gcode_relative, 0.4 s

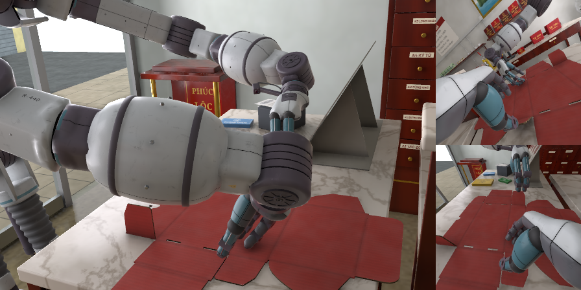R 752 -118 35, -51 -8 -86, 15 97 -17, 49, tips 22 22 154, 30 93 155, 5 91 154. L 769 129 92, 8 -40 -91, -19 89 -41, 60, tips 20 -13 154, 30 -93 155, 5 -94 154. Base. Camera 1013 -736 482, -39 85 -36, 92 40 -6

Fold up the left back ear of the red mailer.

T1 G91 G1 X0.1 Y0.5 Z0.4 A0.2 B0.1 C0.1 S61.0
T1 M100 (middle) 0.7 1.1 0.0
T2 G91 G1 X-0.4 Y-50.4 Z1.9 A0.0 B0.0 C0.0 S40.2
T2 M100 (thumb) 1.0 -6.2 -0.8
